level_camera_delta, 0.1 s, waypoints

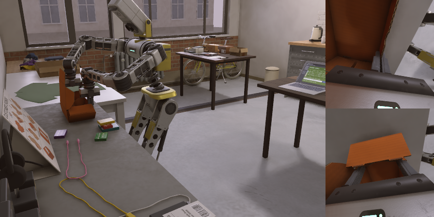R -581 480 1729, -1 100 -1, 88 1 48, 90. L -439 514 1610, -1 100 -1, 89 1 46, 2. Base. Camera 563, -1 31 95, 100 2 0

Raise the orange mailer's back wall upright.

R502516500501500498501 L500506500501500499498 B500500500
